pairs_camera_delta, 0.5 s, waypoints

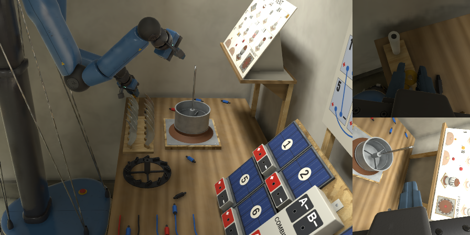R 15 -231 1324, 45 22 87, 49 -87 -3, 0. L -219 -127 1871, 23 42 87, 90 24 -36, 23. Base. Camera 893, 4 -87 -49

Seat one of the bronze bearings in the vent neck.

R: position x=+0 y=+0 z=+0 | L: position x=+94 y=-65 z=-152 rotation rx=-0.7 ry=+21.3 rz=+12.4 grip=-23 | base forward=+0 left=+0 turn_left=+0.0
